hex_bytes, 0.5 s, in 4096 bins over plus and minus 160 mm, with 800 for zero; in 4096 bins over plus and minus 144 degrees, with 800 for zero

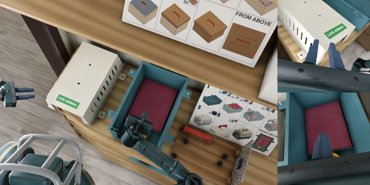R 26 1205 427, 29 66 69, 92 2 -40, 0. L -509 1186 530, 85 46 26, 29 0 -96, 24. Base. Camera 2248, 0 91 41, 100 0 0

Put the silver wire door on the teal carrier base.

AF28BD8748548A68CBFFF800800800800800800C8A800800800
